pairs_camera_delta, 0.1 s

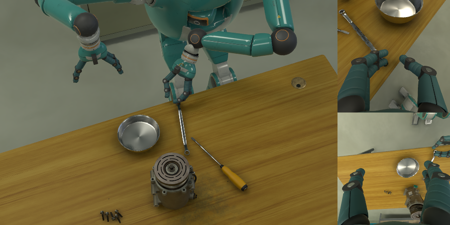R -233 -129 1847, 4 55 83, 96 -25 12, 126, tips 0 -75 146, 12 74 147, -12 74 147. L 14 -58 2067, -38 88 30, -81 -47 35, 25, tips 0 21 145, 12 -20 147, -12 -21 147. Camera 1729, -4 -55 -83

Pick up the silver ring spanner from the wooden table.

R: position x=+0 y=+0 z=+0 | L: position x=+3 y=+1 z=-21 rotation rx=+4.7 ry=-2.2 rz=-2.5 grip=-1 thumb thumb_x=+0 thumb_y=+0 thumb_z=+0 index index_x=+0 index_y=+0 index_z=+0 middle middle_x=+0 middle_y=+1 middle_z=+0
